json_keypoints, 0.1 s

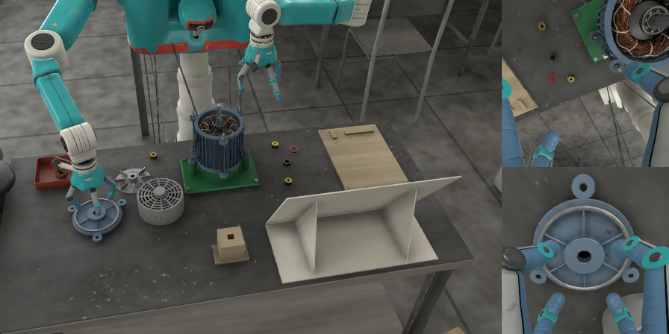R 586 -334 70, 0 0 -100, -26 96 0, 67, tips 0 -40 123, 40 0 123, 0 40 123, -40 0 123. L 428 133 289, 1 0 -100, 36 -93 0, 89, tips 0 54 123, 95 0 109, 0 -49 123, -95 0 109. Base. Camera 1606 -150 1118, -71 16 -69, 19 98 4
{"right": {"points": [585.9, -334.8, 190.1, 597.3, -376.2, 69.9, 574.5, -292.6, 70.2], "thumb": [0.0, -39.9, 123.0], "index": [40.0, 0.0, 123.0], "middle": [0.0, 40.1, 123.0], "ring": [-39.8, 0.0, 123.1]}, "left": {"points": [427.6, 132.9, 409.1, 448.2, 82.0, 289.1, 408.7, 184.2, 289.0], "thumb": [0.0, 54.0, 123.1], "index": [95.3, 0.0, 109.5], "middle": [0.0, -48.9, 123.2], "ring": [-95.3, 0.0, 109.5]}, "base": [0.0, 0.0, 0.000]}

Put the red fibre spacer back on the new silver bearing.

{"right": {"points": [585.6, -334.9, 189.8, 597.1, -376.4, 69.7, 574.2, -292.7, 69.9], "thumb": [0.0, -40.0, 122.8], "index": [40.0, 0.0, 122.9], "middle": [0.0, 40.0, 123.0], "ring": [-40.3, 0.0, 123.0]}, "left": {"points": [413.8, 185.1, 407.7, 433.2, 143.5, 287.6, 395.4, 227.8, 287.8], "thumb": [0.0, 46.4, 123.1], "index": [96.4, 0.0, 108.8], "middle": [0.0, -36.8, 117.1], "ring": [-96.4, 0.0, 108.8]}}
